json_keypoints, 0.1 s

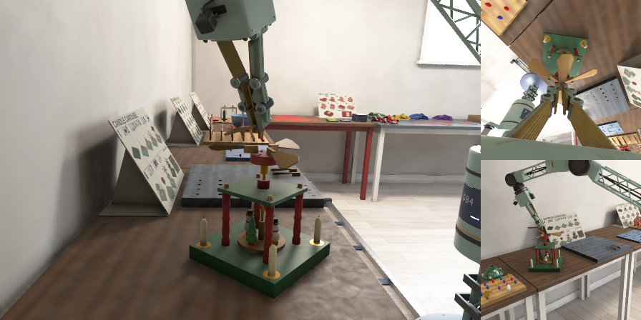R 857 348 311, -29 -33 -90, 74 -67 1, 7. Camera 917 1035 381, -4 -97 -22, -100 3 3
{"arm": {"points": [891.4, 387.4, 419.2, 846.7, 356.5, 311.3, 866.5, 338.5, 311.6]}}

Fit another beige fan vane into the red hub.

{"arm": {"points": [892.2, 390.3, 398.7, 850.7, 357.8, 290.4, 865.7, 344.4, 290.5]}}
